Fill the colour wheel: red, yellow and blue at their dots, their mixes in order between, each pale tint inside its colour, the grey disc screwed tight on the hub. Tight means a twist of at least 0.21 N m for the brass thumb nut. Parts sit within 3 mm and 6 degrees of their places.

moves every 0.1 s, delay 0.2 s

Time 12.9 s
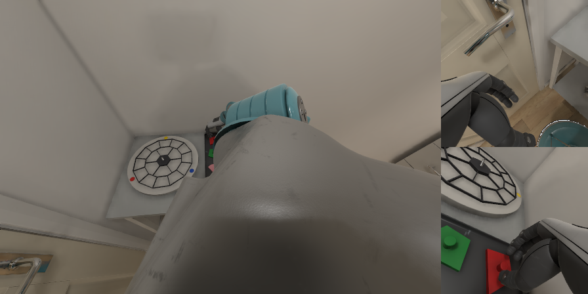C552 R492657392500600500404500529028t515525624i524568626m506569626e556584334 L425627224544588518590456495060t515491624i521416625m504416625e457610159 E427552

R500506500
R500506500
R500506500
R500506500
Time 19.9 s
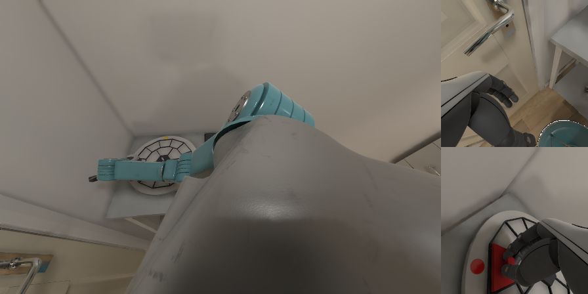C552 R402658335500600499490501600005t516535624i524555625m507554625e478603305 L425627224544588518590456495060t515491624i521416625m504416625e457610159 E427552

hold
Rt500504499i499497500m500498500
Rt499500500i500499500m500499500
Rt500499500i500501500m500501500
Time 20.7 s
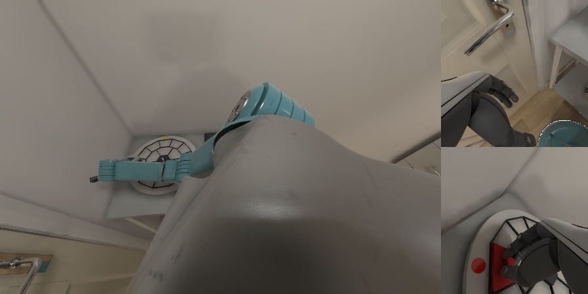C552 R402659335500600499490501600008t515533624i524557625m507556625e478603305 L425627224544588518590456495060t515491624i521416625m504416625e457610159 E427552

Rt501499500
Rt500501500m500501500
hold
R501493500t500497500i500506500m500507500
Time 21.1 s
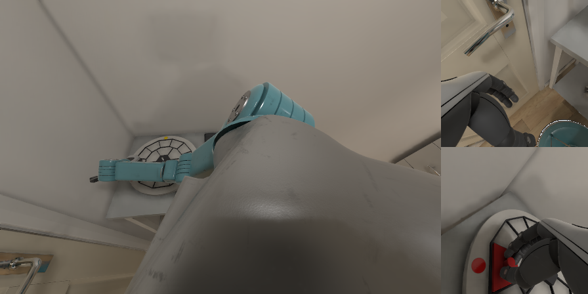C552 R402659335500600499490501600014t516531624i524560625m507559625e478603305 L425627224544588518590456495060t515491624i521416625m504416625e457610159 E427552

R502481501t500494500i500508500m500509500e504500511
R512474508500498500500e515502521
R527475517500496500500e530508522
R541482528500493500500e545511524
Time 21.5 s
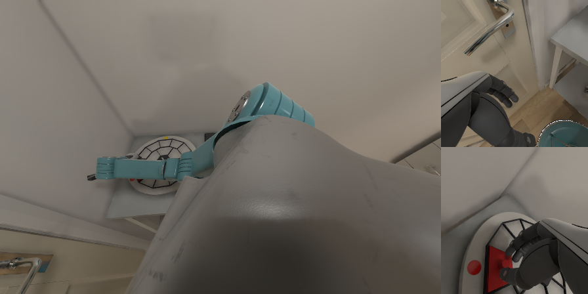C552 R403653336500600500490500600023t516528624i524566625m507566625e479603307 L425627224544588518590456495060t515491624i521416625m504416625e457610160 E427552

R549490537500489500500
R552497543500487499500
R552500544500486499500
R552500544500486500500
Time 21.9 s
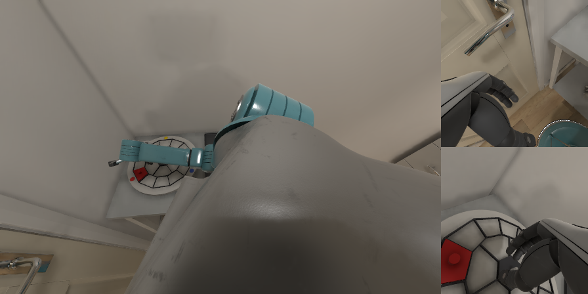C552 R424647351500600500475500597027t516526624i524568625m507568625e503606321 L425627224544588518590456495060t515491624i521416625m504416625e457610159 E427552

R552500543500486500500
R553500541500486500500
R555500539500486500500
R558501536499486500500
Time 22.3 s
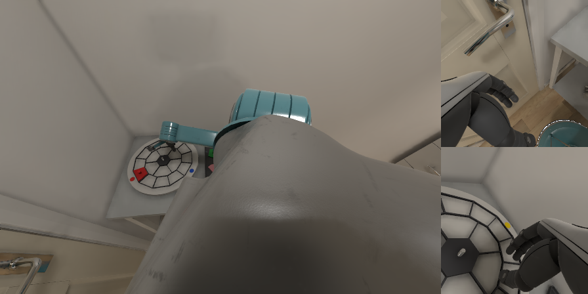C552 R443647367500600500458500591027t516526624i524568625m507568625e523602330 L425627224544588518590456495060t515491624i521416625m504416625e457610159 E427552

R560500532499485500500e556456515
R562500526500485500500e552453510
R564501520500484500500e548453503
R566501514500486500500e543456496
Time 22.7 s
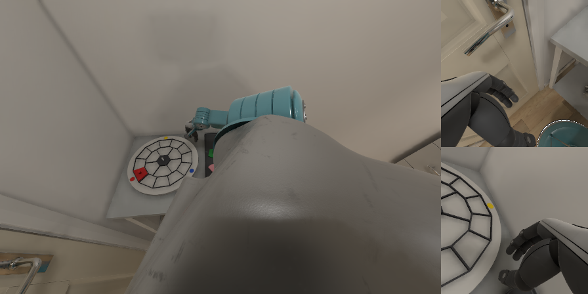C552 R468647381500600499439500579027t516526624i524568625m507568625e548586338 L425627224544588518590456495060t515491624i521416625m504416625e457610159 E427552

R567500509500490500500e539467485
R567500502500495500500e536483472
R569501497e535495460
R569501492500500499500e531502454
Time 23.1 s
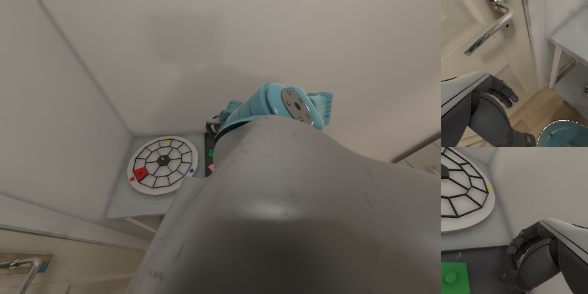C552 R495647386499600499426500567027t516526624i524568625m507568625e566569336 L425627224544588518590456495060t515491624i521416625m504416625e457610159 E427552

R567501488e525508449
R566501484e518514446
R565501482e510521443
R565501481e502525446
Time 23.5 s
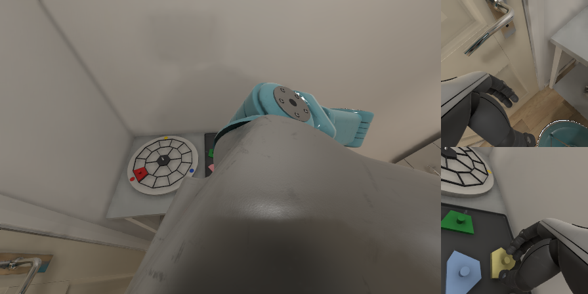C552 R524647382500600500426500567027t516526624i524568625m507568625e579569317 L425627224544588518590456495060t515491624i521416625m504416625e457610159 E427552

R564501481e494526454
R563503483e493519467
R560506485e496508482
R549512490e498503495
